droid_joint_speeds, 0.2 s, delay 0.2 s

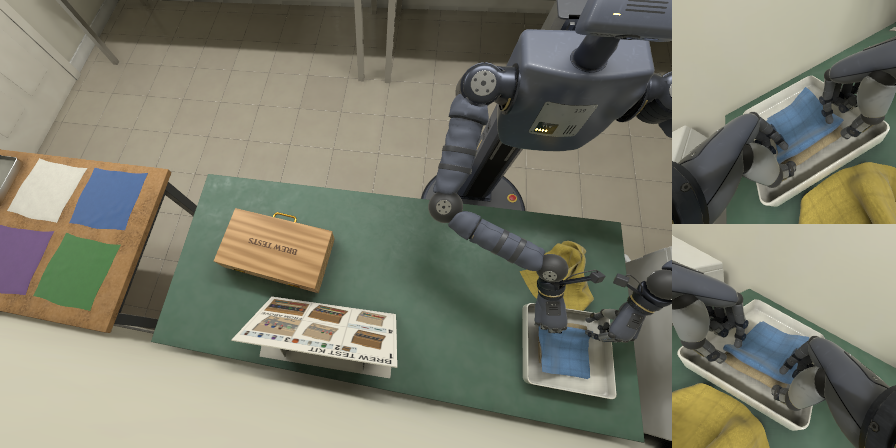R joints 60 10 -75 81 30 -62 73, 606 89 855, 1 29 -96, 100 8 4, 10, tips 15 29 124, 15 64 125, 6 44 74, -10 40 66, -21 39 60. L joints 70 51 -89 94 57 -36 54, 607 189 855, 0 -30 -95, -99 13 -4, 9, tips 15 -29 124, 15 -65 125, 7 -43 74, -10 -40 66, -22 -39 59. Torso joints 689. Base. Camera 782 -423 1960, -33 -15 -93, -16 98 -10

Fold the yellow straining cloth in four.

[0.10, 0.08, 0.07, 0.21, 0.20, -0.23, -0.08, 0.74, 0.000, -0.055, 0.000, -0.001, 0.050, 0.001, 0.000, 0.000, 0.000, 0.000, 0.000, 0.000, 0.000, 0.000, 0.000, 0.16, 0.08, 0.02, 0.15, 0.22, -0.23, -0.14, 0.74, 0.002, 0.056, 0.001, 0.002, -0.056, 0.000, 0.000, 0.000, 0.000, 0.000, 0.000, 0.000, 0.000, 0.000, 0.000, 0.000, 0.000, 0.000, 0.00]
